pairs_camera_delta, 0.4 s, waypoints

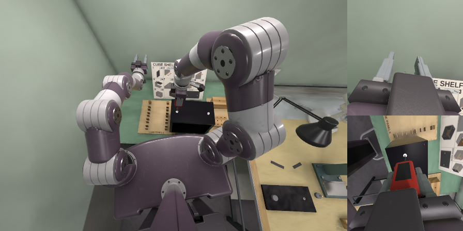R 28 -85 671, -5 40 92, 4 -91 40, 46. L -211 -385 843, 4 -92 40, 100 5 3, 48. Base. Camera 1761, 0 -42 -91

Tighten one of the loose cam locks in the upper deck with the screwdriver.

R: position x=+1 y=+5 z=+8 rotation rx=-0.2 ry=+0.4 rz=+0.7 grip=-9 | L: position x=+0 y=-1 z=+0 rotation rx=-0.1 ry=+0.0 rz=+0.0 | base forward=+0 left=+0 turn_left=+0.0
